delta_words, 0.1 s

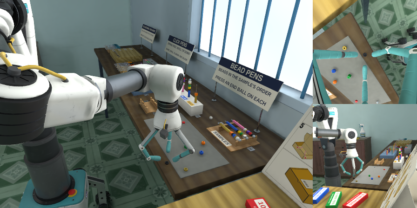R 35 506 553, 1 100 -1, -78 2 63, 44, tips 0 -28 167, 24 14 167, -24 14 167. Base. Camera 506, 0 46 89, 100 0 0

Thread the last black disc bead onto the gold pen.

R down 2 near 2 tipaway 0 open 1i500500500m500500500 B500500500
